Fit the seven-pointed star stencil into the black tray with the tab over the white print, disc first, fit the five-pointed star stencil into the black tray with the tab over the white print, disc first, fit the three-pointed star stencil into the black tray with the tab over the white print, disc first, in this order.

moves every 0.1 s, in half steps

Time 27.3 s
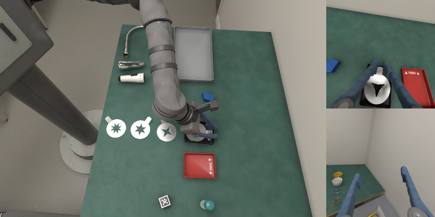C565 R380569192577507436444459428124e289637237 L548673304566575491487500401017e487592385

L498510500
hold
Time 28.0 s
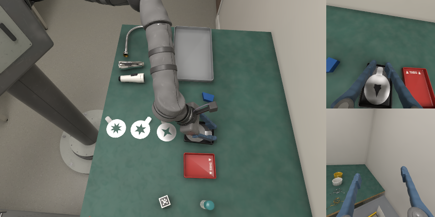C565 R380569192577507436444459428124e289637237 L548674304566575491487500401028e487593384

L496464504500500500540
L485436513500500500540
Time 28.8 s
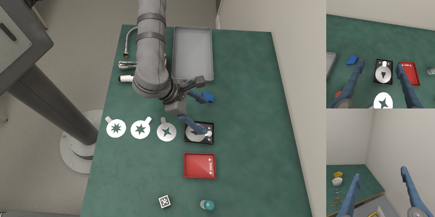C565 R380569192577507436444459428124e289637237 L535653313566574490486499401100e487578397

L465466526
L479480517
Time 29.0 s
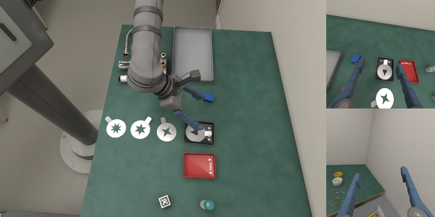C565 R380569192577507436444459428124e289637237 L532650314566574490486499401100e487575399

hold
hold
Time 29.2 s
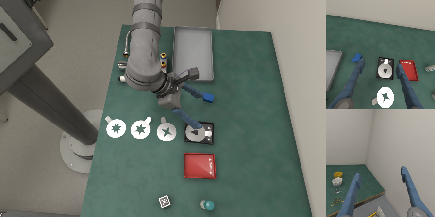C565 R380569192577507436444459428124e289637237 L531649315566574491487500401100e487574400

hold
hold
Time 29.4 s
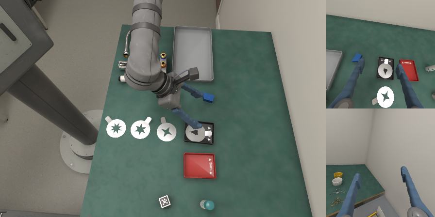C565 R380569192577507436444459428124e289637237 L531649315566574491487500401100e487574400

hold
hold
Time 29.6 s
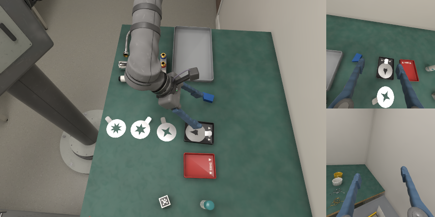C565 R380569192577507436444459428124e289637237 L531649315566574491487500401100e487574400

hold
hold
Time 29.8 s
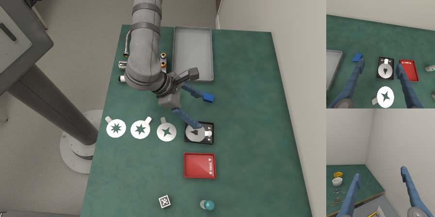C565 R380569192577507436444459428124e289637237 L531649315566574491487500401100e487574400

hold
hold
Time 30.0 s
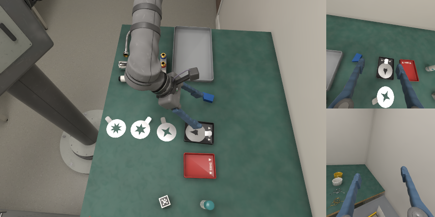C565 R380569192577507436444459428124e289637237 L531649315566574491487500401100e487574400

done
